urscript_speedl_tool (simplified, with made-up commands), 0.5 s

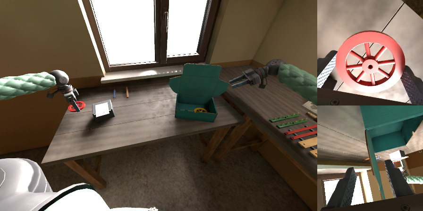R 469 399 637, -81 57 11, -16 -4 -99, 46. L -557 538 587, 1 100 0, -59 0 81, 99. Base. Head 17 42. Camera 603, 0 68 74, 100 0 0

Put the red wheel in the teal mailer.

right: speedl(in_tool([0.001, 0.000, 0.000, 0.00, 0.00, 0.00]), a=5)
right: rq_move(148)
left: speedl(in_tool([-0.158, -0.116, -0.115, 0.00, 0.00, 0.00]), a=5)
left: rq_move(47)
set_base([0.000, 0.000, 0.000])
set_head([0.00, 0.00])
